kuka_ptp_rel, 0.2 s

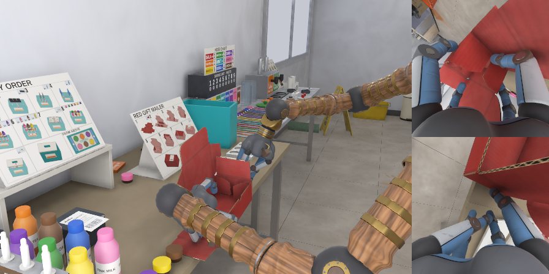R joints 55 65 -98 113 54 -71 79, 684 -142 827, 33 24 -91, 91 -34 23, 0, tips 0 28 161, 46 -3 192, -1 37 191, -32 3 190. L joints 53 39 -69 84 90 -78 -74, 706 117 814, 5 -84 -54, 0 54 -84, 98, tips 0 45 178, 81 3 181, 0 -73 179, -74 4 183. Torso joints 301. Base. Camera 265 1082 1377, 40 -87 -29, -91 -42 0

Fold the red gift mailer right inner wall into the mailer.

R: PTP_REL {A1 0.69, A2 0.02, A3 -0.04, A4 0.00, A5 0.28, A6 0.17, A7 -0.70}
R: SET_thumb({thumb_x 0.0, thumb_y 1.3, thumb_z -1.0})
R: SET_index({index_x -4.0, index_y 0.1, index_z 1.0})
R: SET_middle({middle_x 0.0, middle_y -1.3, middle_z -0.7})
L: GRIP(106.2)
